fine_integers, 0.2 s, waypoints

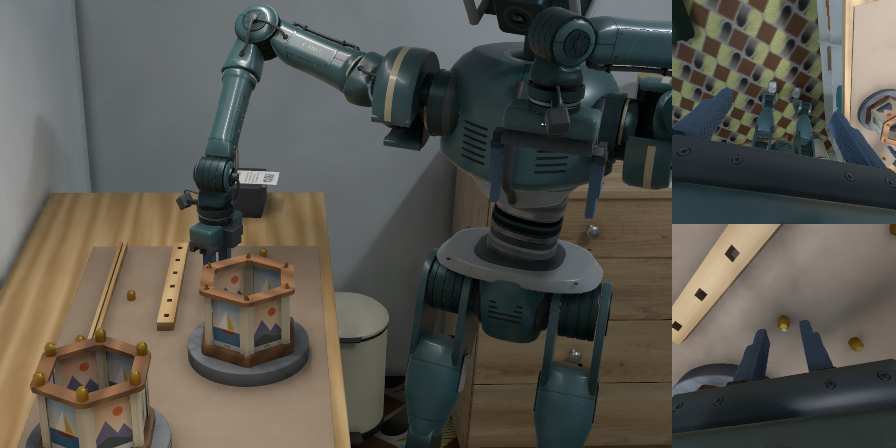R 204 -515 53, 0 0 -100, -100 8 0, 36. L 486 113 439, 0 0 -100, 0 -100 0, 110. Base. Camera 1663 298 934, -84 -33 -42, -38 93 2
20416,-51527,5290,-21317,23056,-51,3562,48637,11297,43918,31410,12,23,11000,0,0,0

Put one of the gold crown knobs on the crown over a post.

20418,-51526,4791,-21345,23043,3,3561,48636,11297,43916,31412,10,22,11000,-16,-21,8
